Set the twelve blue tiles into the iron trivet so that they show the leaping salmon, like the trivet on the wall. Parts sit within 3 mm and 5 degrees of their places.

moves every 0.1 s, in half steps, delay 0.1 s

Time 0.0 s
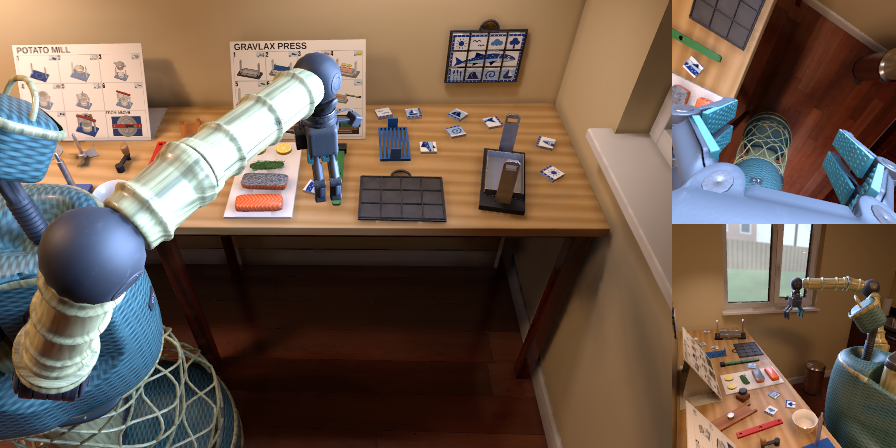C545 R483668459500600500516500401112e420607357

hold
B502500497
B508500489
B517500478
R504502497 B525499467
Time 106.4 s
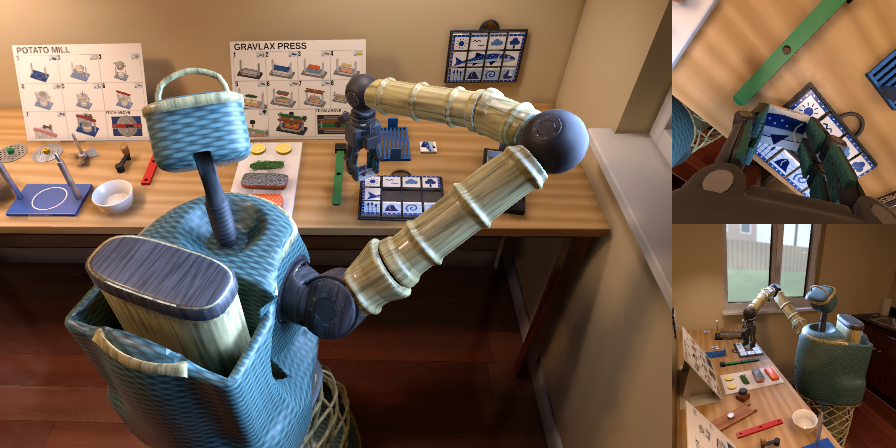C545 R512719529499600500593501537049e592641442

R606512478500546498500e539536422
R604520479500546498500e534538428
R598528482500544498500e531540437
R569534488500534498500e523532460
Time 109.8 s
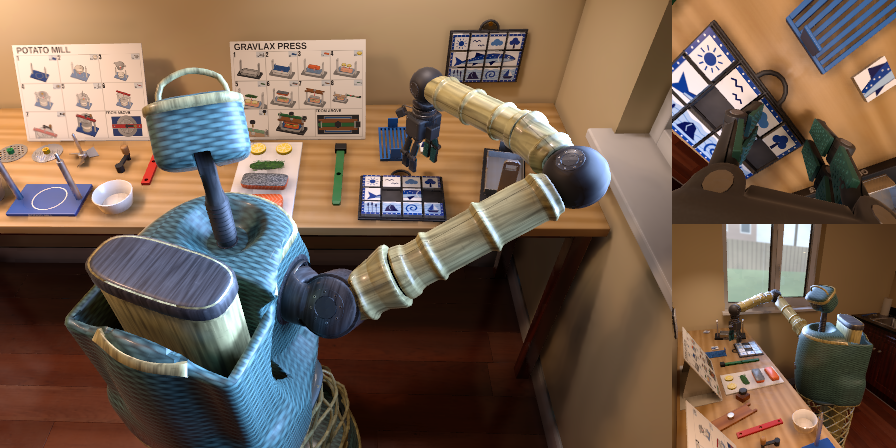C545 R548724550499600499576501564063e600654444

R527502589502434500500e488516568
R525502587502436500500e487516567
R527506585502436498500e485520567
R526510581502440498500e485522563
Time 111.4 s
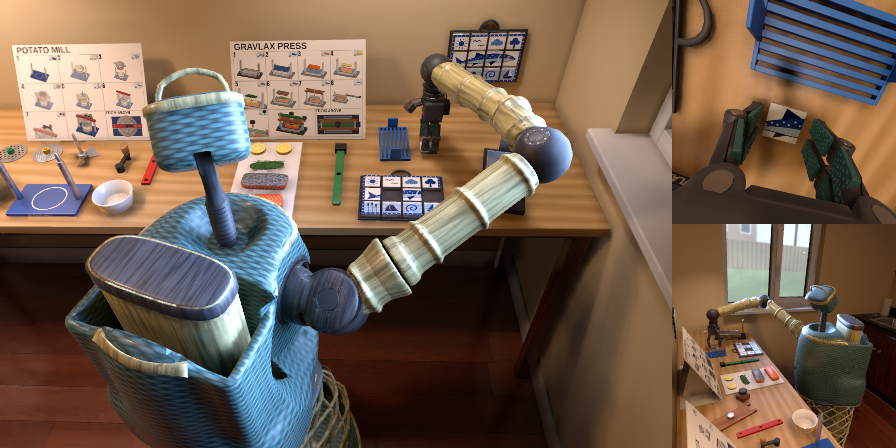C545 R559735581500600500504500600063e596665468

R498512500
R500506500
hold
hold
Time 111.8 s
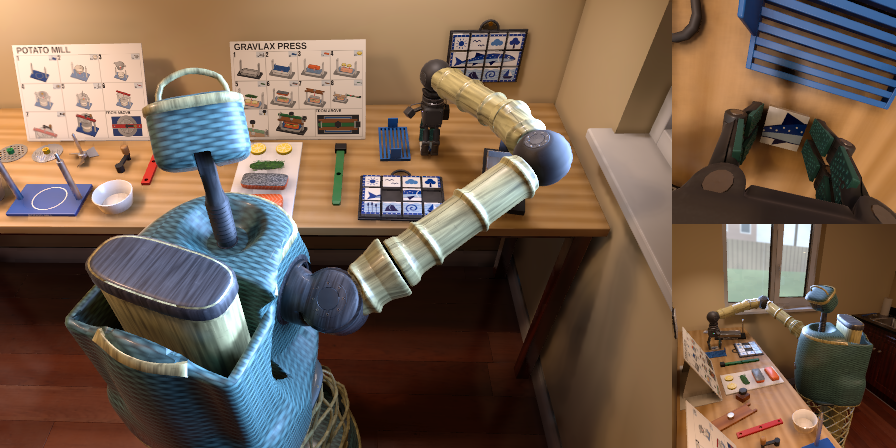C545 R559738581500600500504500600063e597666468

hold
R498498500500498500477
hold
hold
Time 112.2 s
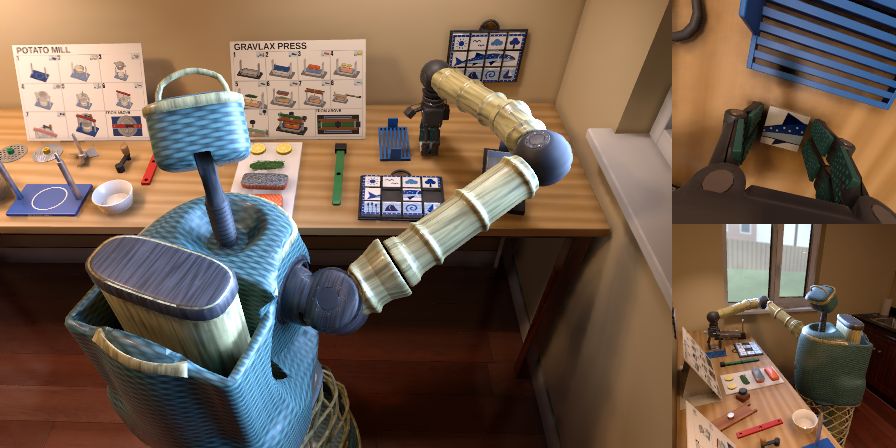C545 R559738581500600500504500600051e597666468

hold
hold
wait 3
R500484500500502500500
R498466500500506500500
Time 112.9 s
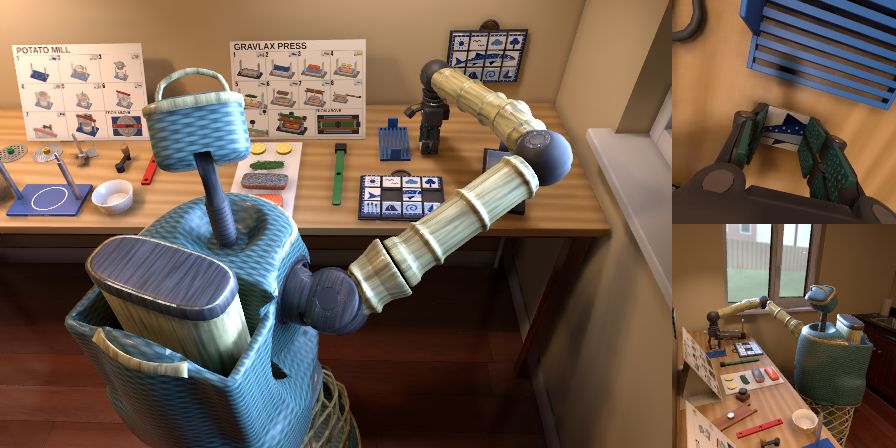C545 R559737581499600500504500600049e597665468

R493438495500522498500
R489420483500542498500e491462481
R476418461500552500500
R465434438500556500500
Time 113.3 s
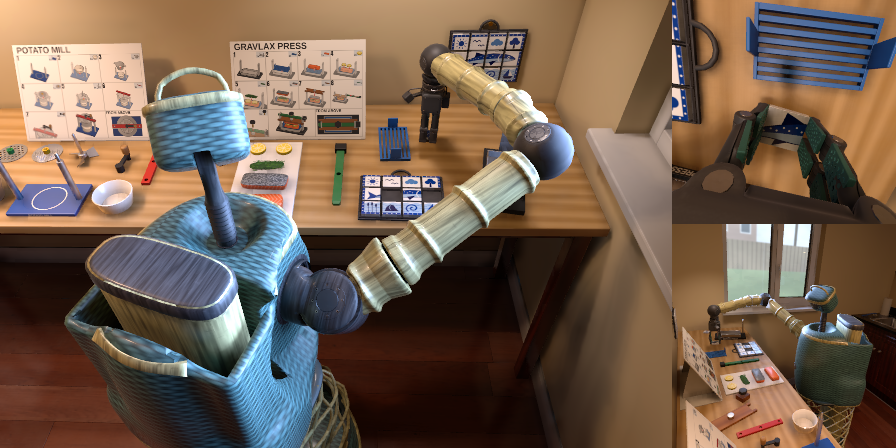C545 R556721577500600500531500595049e595657463

R457460423500558500500e502464443
R449482414498558500500e507474440
R449496410498558500500e507478440
R449498410498556502500e505478441
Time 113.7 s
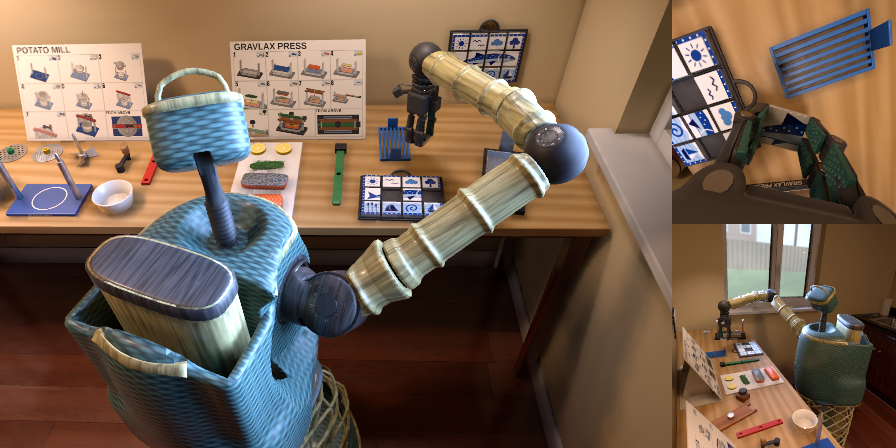C545 R546716559501600501570499572049e596650450

R446498409498556502500e504478441
R446500409498558500500e502478441
R448504409498558500500e500480445
R449512410498558500500e498482448
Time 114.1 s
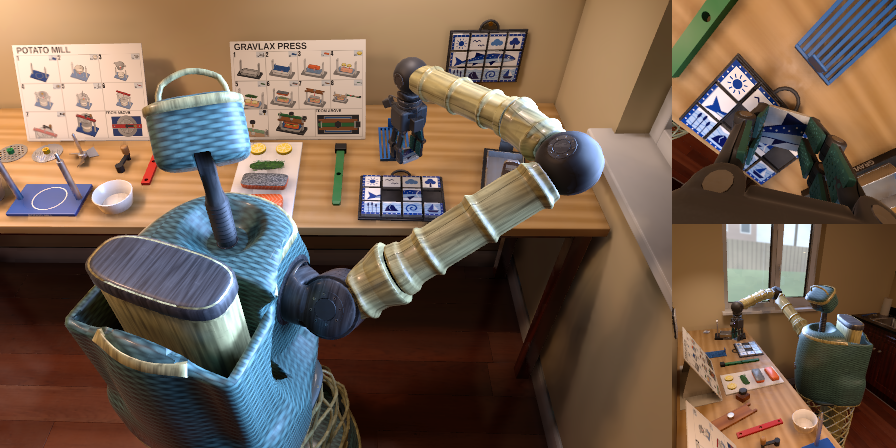C545 R534716539501600501594499535049e596645437

R454532422498556502500e498486460
R463550439498552502500e500494474
R478552463498540500500e501498492
R491544483498524500500
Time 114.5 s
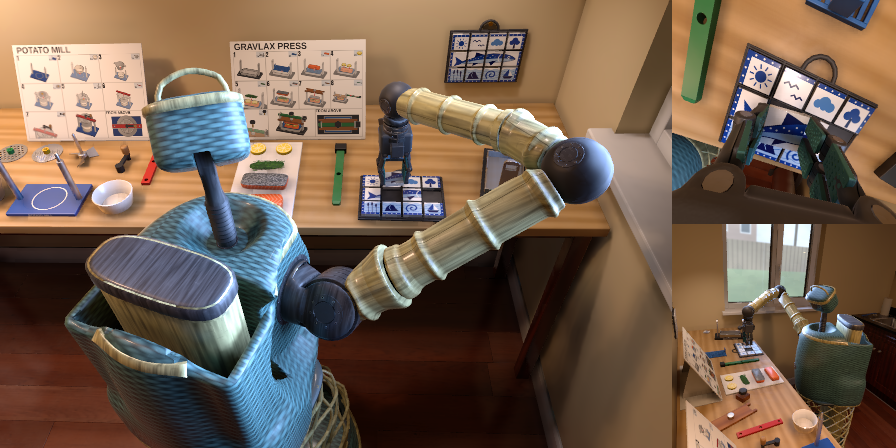C545 R526725525500600500600500498049e596643431

R497530496500512500500
R498516500
hold
hold
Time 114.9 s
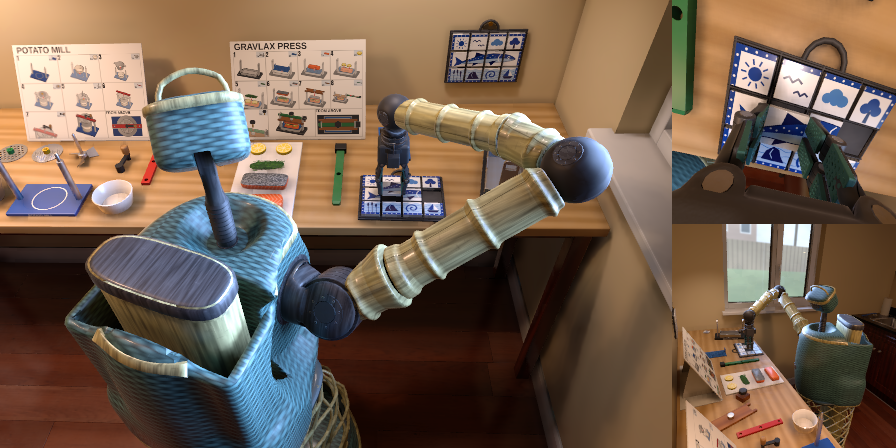C545 R526730525500600500600500492049e596643432

hold
R500508500
R500516500500502500500
R500520500
R500516500
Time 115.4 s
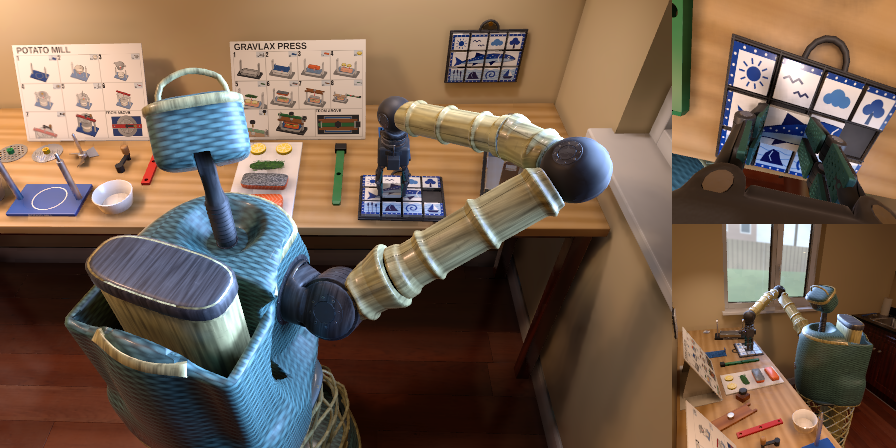C545 R526732525500600500600500492049e596644433

R500510500
R498504500
R498502500
hold
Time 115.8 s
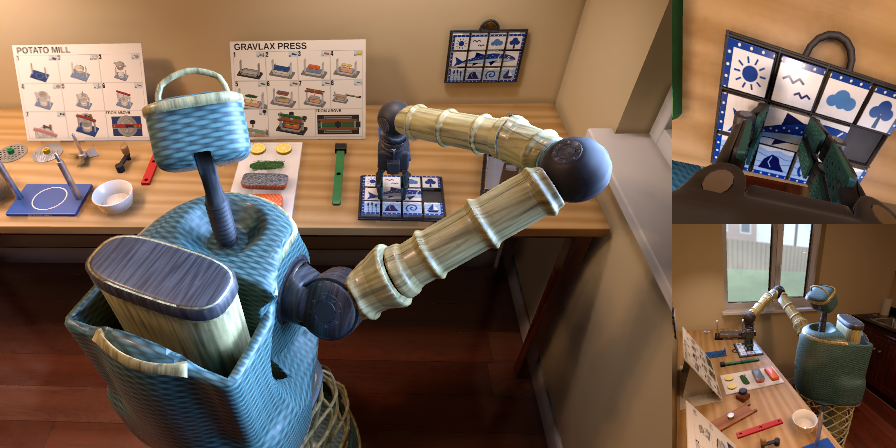C545 R526734525500600500600500492049e596644433

hold
R500500500
hold
hold
hold
R498500500500500500513
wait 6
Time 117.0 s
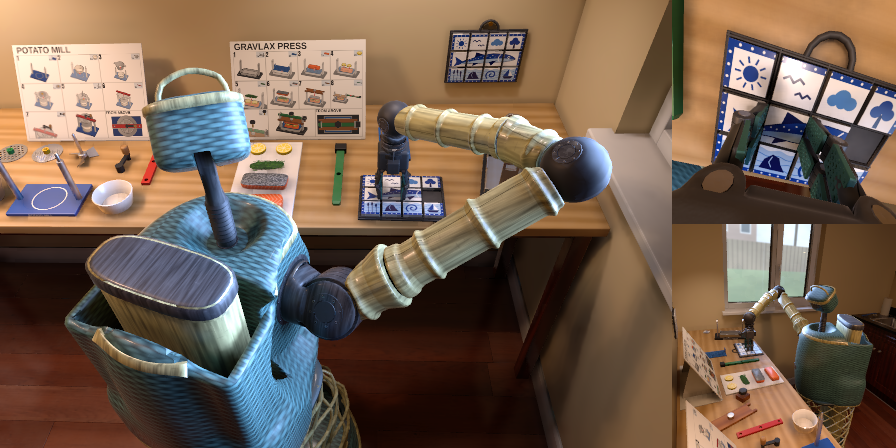C545 R526734525500600500600500492063e596644433

hold
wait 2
R500484500
R505468505500504500500
R522456529500518500500
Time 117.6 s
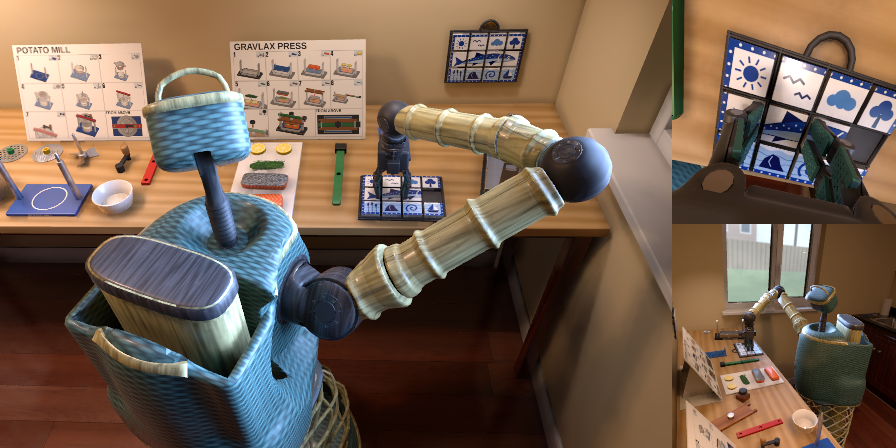C545 R526732525500600500600500491063e595643432

R545454556500532500500e489486510
R562466578500540500500e488490526
R572482589500542500500e487492538
R574492594500542498500e485492547
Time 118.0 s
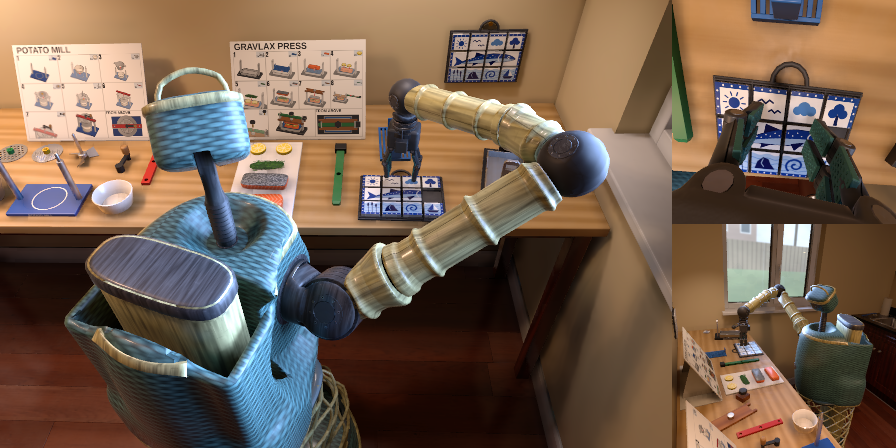C545 R537723538499600500594500467063e593641437

R574496594500542498500e483494553
R574496592502542498500e482496555
R574496592502542498500e480498557
R574496594502542498500e479500562
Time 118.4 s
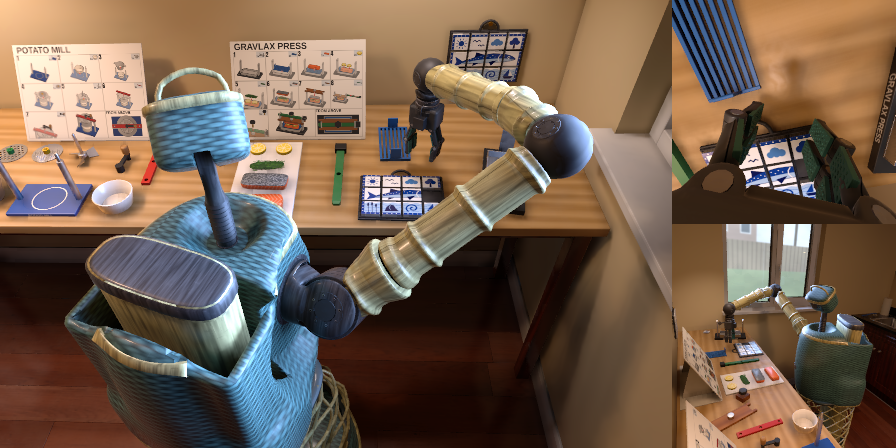C545 R554722558500600499579500439063e589640449

R574496594502542498500e477504566
R574496592502542498500e478506568
R576496592502542500500e476512572
R581496587502542498500e476516570
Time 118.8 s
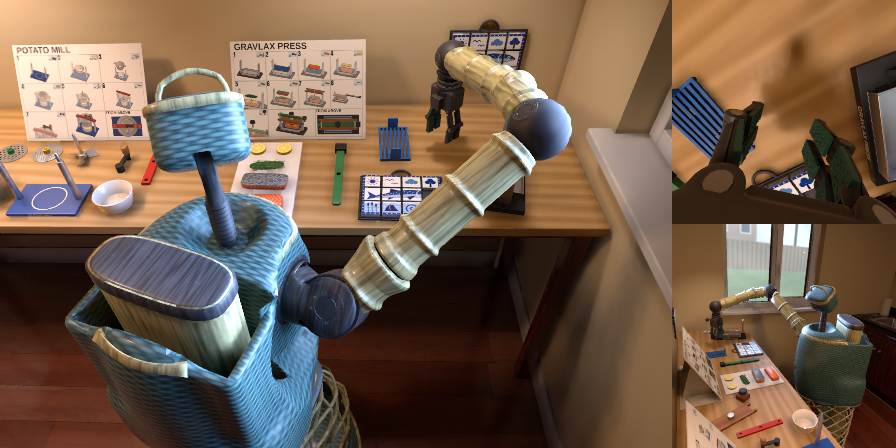C545 R571721579499600499555500416063e584642465

R590498576502542498500e481522563
R601496556502542498500e489524548
R612496534502542498500e497526533
R617496509502542498500e506522515
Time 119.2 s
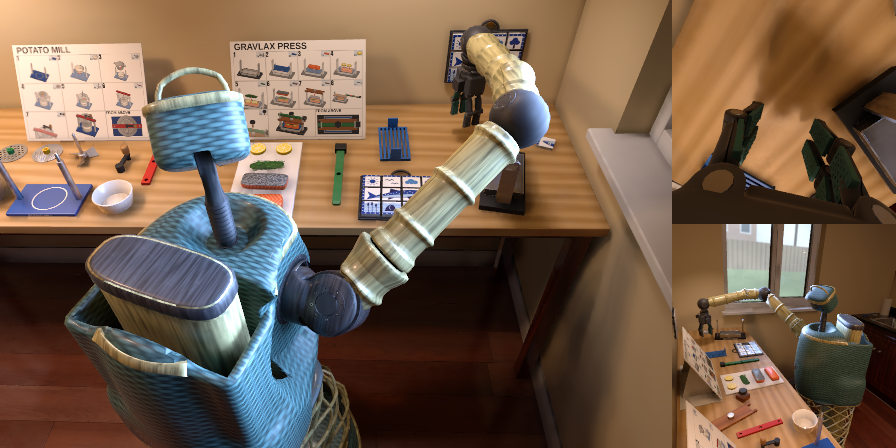C545 R592720594499600499525499403063e582647476

R618496489502542498500e514520500
R618494475502542498500e520520495
R617496471502542498500e517518491
R615498469500542498500e516522496
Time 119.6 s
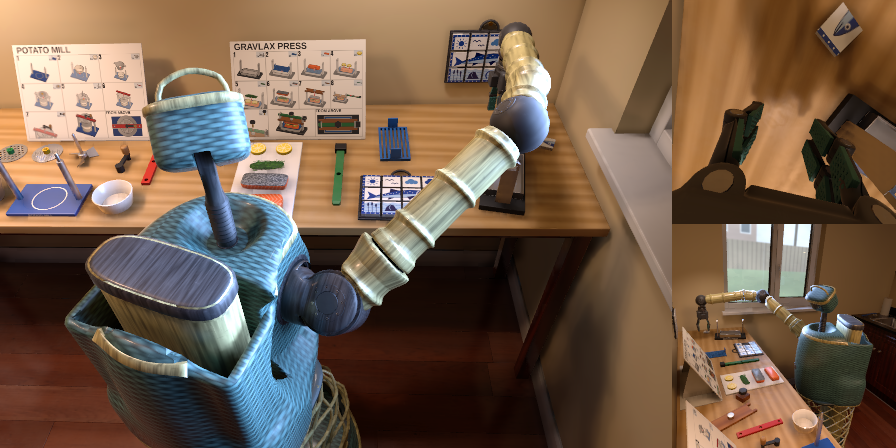C545 R618719591499600500493500400063e585652476

R614502467500542498500e516528502
R609518470500542498500e517534506
R597532474500538498500e516538510
R562540483500528498500e511532508
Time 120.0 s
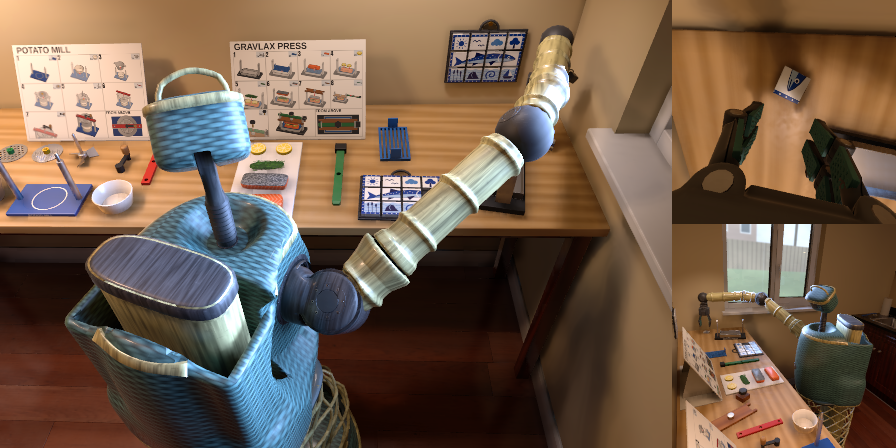C545 R643721584499600500462500408063e589659478

R529540492500520498500e508522503
R508528497
R500514498
R498506500
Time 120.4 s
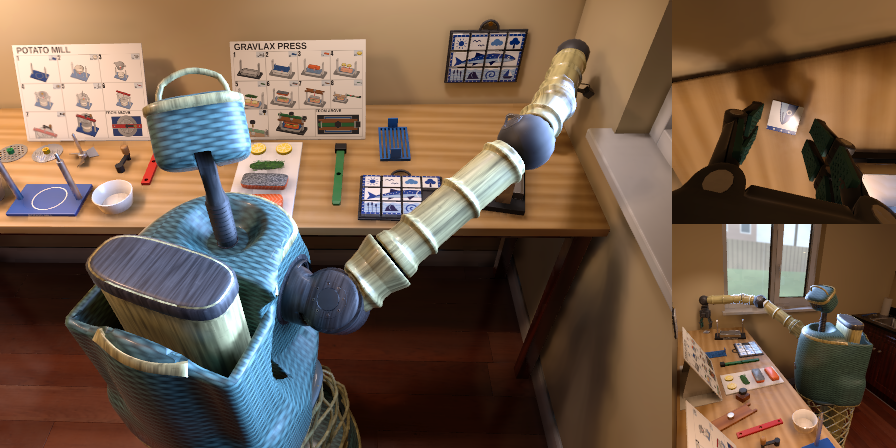C545 R650729582500600500451500413063e590663478

hold
hold
hold
R496514499500496500500
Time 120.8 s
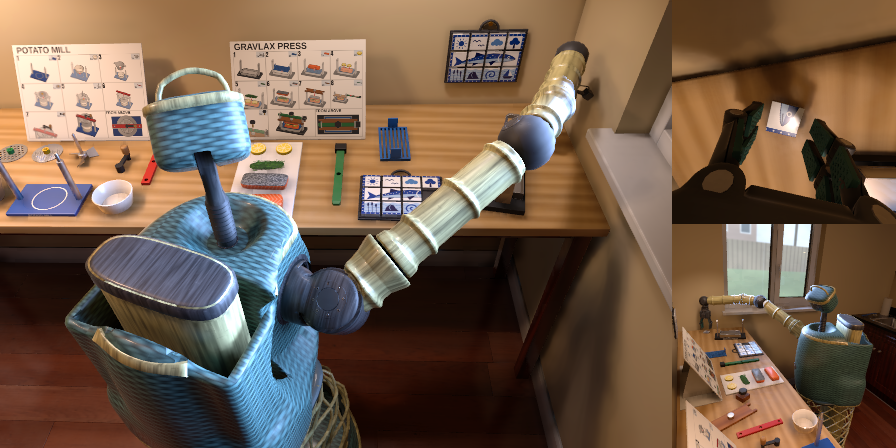C545 R650729582500600500451500413063e590663478

R496530499500494500500
R498536498500494500500
R498532500
R498520500
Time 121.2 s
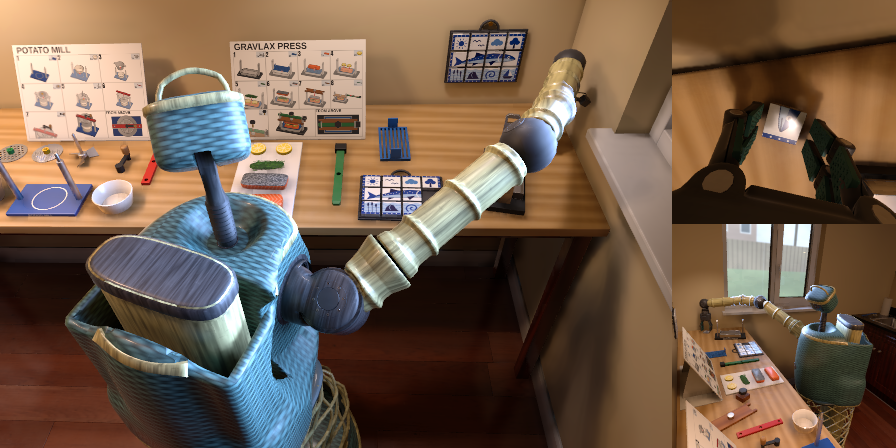C545 R649736582500600500455500411063e591665478

R498510500
R498504500
hold
hold
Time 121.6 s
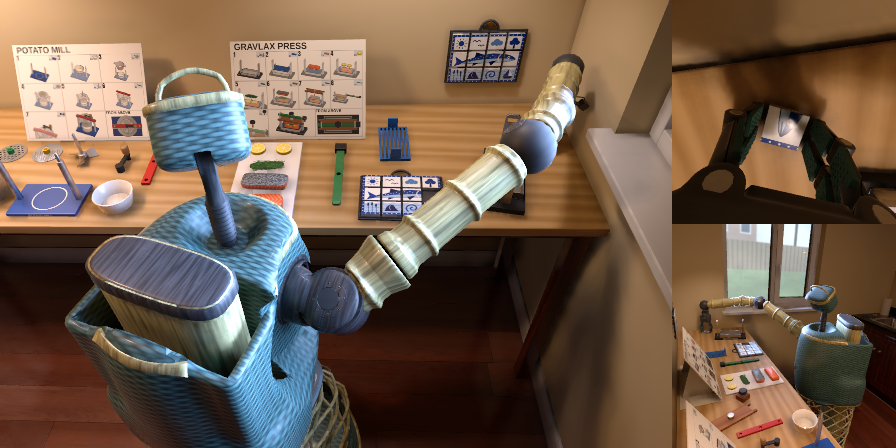C545 R649738582500600500454500411063e592665478

hold
R498498500500500500477
hold
hold
hold
